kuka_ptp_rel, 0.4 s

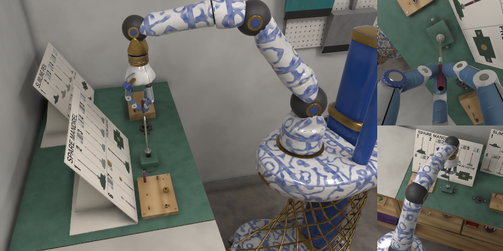R joints 22 30 -2 71 2 79 46, 542 -211 233, 1 1 -100, 33 -94 -1, 6, tips 0 -11 146, 10 6 146, -9 5 147. Torso joints 517. Camera 790 715 797, -33 -76 -56, -91 41 -2

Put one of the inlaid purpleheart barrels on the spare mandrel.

PTP_REL {A1 0.12, A2 0.18, A3 -0.06, A4 1.38, A5 0.04, A6 -1.55, A7 -0.22}
GRIP(0.0)
